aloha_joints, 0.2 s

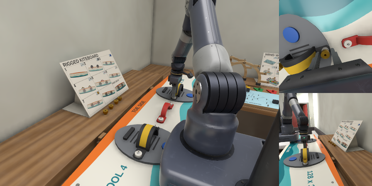R joints 65 54 79 0 47 116, 270 -456 53, 0 0 -100, 1 100 0, 37. Torso joints 594. Base. Camera 83 482 477, 37 -83 -42, -91 -42 3
[1.138, 0.941, 1.381, -0.004, 0.823, 2.019, 0.33, 0.594, 0.000, 0.000, 0.000]

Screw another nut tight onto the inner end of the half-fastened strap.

[1.138, 0.936, 1.383, -0.006, 0.826, 1.515, 0.33, 0.594, 0.000, 0.000, 0.000]
